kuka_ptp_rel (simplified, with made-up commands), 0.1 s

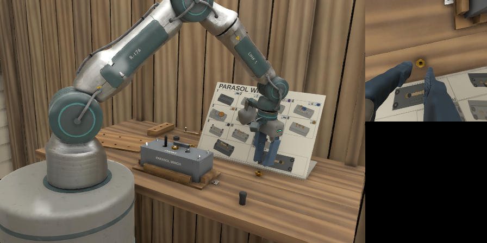R joints 24 40 94 8 46 -14, 579 -217 58, 3 10 -99, 27 96 10, 32. Torso joints 169. Base. Camera -350 -740 465, 70 67 -27, 70 -72 4

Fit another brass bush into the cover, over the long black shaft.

PTP_REL {A1 -0.01, A2 0.17, A3 0.19, A4 0.05, A5 -0.36, A6 -0.06}
